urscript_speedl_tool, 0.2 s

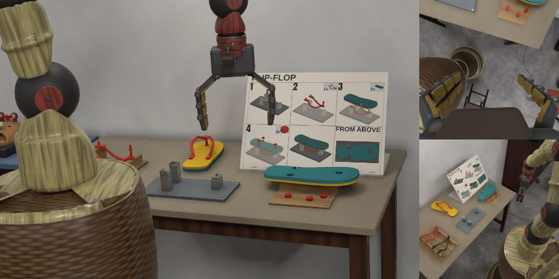R 27 439 1481, 0 100 0, 100 0 -8, 132. Camera 723, -2 30 95, 100 8 0

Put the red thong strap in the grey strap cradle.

speedl(in_tool([0.054, -0.046, 0.018, 0.01, -0.01, 0.17]), a=5)
rq_move(6)
